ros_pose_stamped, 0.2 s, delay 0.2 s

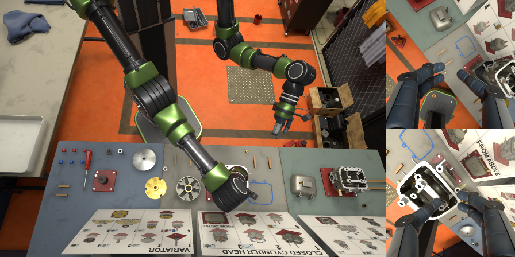R 699 -42 255, -1 0 -100, 42 -91 0, 27, tips 0 -25 147, 12 19 147, -12 19 147. L 625 230 313, 37 1 -93, 32 -94 12, 21, tips 0 20 146, 12 -18 146, -12 -18 146. Base. Camera 740 -254 1080, -34 23 -91, 48 88 4
right_pose: {position: {x: 0.6987, y: -0.0424, z: 0.2553}, orientation: {x: -0.976, y: -0.217, z: 0.003, w: 0.001}}
right_gripper: {position: 0.0272}
right_thumb: {thumb_x: 0.0000, thumb_y: -0.0250, thumb_z: 0.1469}
right_index: {index_x: 0.0115, index_y: 0.0195, index_z: 0.1467}
right_middle: {middle_x: -0.0115, middle_y: 0.0190, middle_z: 0.1468}
left_pose: {position: {x: 0.6251, y: 0.2298, z: 0.3131}, orientation: {x: 0.967, y: 0.170, z: 0.185, w: 0.030}}
left_gripper: {position: 0.0210}
left_thumb: {thumb_x: 0.0000, thumb_y: 0.0198, thumb_z: 0.1456}
left_index: {index_x: 0.0115, index_y: -0.0185, index_z: 0.1463}
left_middle: {middle_x: -0.0115, middle_y: -0.0180, middle_z: 0.1463}
base: {forward: 0.0000, left: 0.0000, turn_left: 0.000}

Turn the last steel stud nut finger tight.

right_pose: {position: {x: 0.6993, y: -0.0554, z: 0.2536}, orientation: {x: -0.976, y: -0.217, z: 0.003, w: 0.000}}
right_gripper: {position: 0.0182}
right_thumb: {thumb_x: 0.0000, thumb_y: -0.0157, thumb_z: 0.1443}
right_index: {index_x: 0.0115, index_y: 0.0200, index_z: 0.1471}
right_middle: {middle_x: -0.0115, middle_y: 0.0194, middle_z: 0.1469}
left_pose: {position: {x: 0.6263, y: 0.2302, z: 0.3124}, orientation: {x: 0.967, y: 0.170, z: 0.185, w: 0.029}}
left_thumb: {thumb_x: 0.0000, thumb_y: 0.0192, thumb_z: 0.1449}
left_middle: {middle_x: -0.0115, middle_y: -0.0181, middle_z: 0.1469}
base: {forward: 0.0000, left: 0.0000, turn_left: -0.001}
